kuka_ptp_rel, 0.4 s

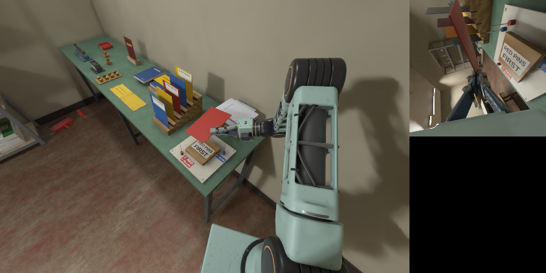R joints -6 56 -9 101 -97 -83 111, 497 254 187, -7 95 -30, 6 -29 -95, 1. Torso joints 426. Base. Head 16 50. Camera -6 156 758, 62 18 -77, 28 -96 0

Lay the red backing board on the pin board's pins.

PTP_REL {A1 2.83, A2 7.70, A3 3.44, A4 3.77, A5 1.38, A6 -4.69, A7 -4.70}
GRIP(0.2)
